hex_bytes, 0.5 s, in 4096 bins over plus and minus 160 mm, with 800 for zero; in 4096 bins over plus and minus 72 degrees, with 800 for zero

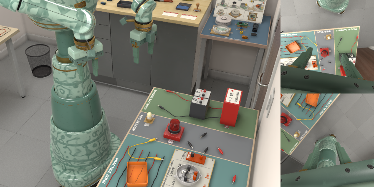R -184 679 986, 0 100 1, -82 1 -58, 45. L 14 695 1146, 1 100 1, 63 -1 78, 79. Base. Camera 1046, 0 61 79, 100 0 0

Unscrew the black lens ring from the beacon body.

8668427EA7F67F88489867757407E67FC804BDC491800800800
